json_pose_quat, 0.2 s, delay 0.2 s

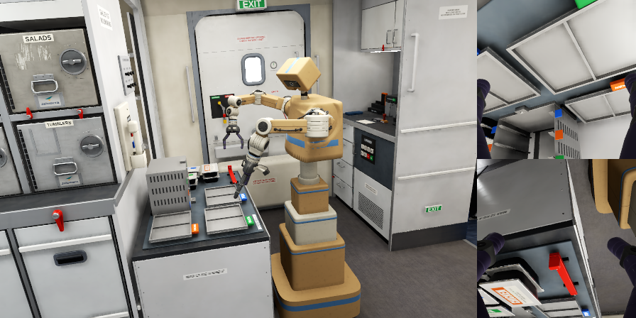R 403 -356 136, 9 31 -95, -96 29 0, 101, tips 0 -59 146, 0 58 147. L 446 421 153, 37 -17 -91, 42 91 0, 126, tips 0 75 146, 0 -74 147. Base. Camera 575 1769 713, -9 -95 -30, -99 12 -8
{"right": {"position": [0.403, -0.356, 0.136], "rotation": [0.129, -0.586, 0.794, 0.099], "gripper": 0.101, "thumb": [0.000, -0.059, 0.146], "index": [0.000, 0.058, 0.147]}, "left": {"position": [0.446, 0.421, 0.153], "rotation": [0.204, 0.211, 0.955, -0.044], "gripper": 0.126, "thumb": [0.000, 0.075, 0.146], "index": [0.000, -0.074, 0.147]}, "base": [0.000, 0.000, 0.000]}

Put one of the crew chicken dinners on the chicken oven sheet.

{"right": {"position": [0.403, -0.354, 0.136], "rotation": [0.130, -0.586, 0.794, 0.098], "index": [0.000, 0.059, 0.147]}, "left": {"position": [0.446, 0.423, 0.152]}, "base": [0.064, 0.018, 0.204]}
